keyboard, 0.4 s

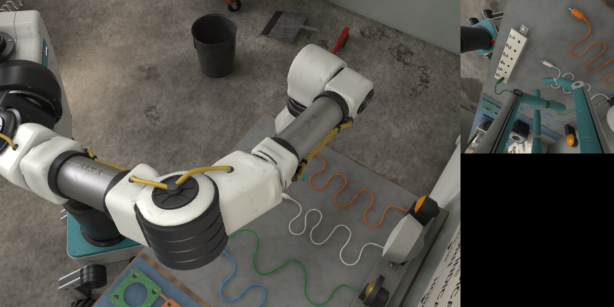R 71 813 458, -18 97 -15, 82 6 -58, 46, tips 0 53 154, 15 9 199, -16 9 199. Base. Camera 935, -4 84 54, 100 5 0

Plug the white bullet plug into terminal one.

> d26 f53 s1 i17 q3 j10
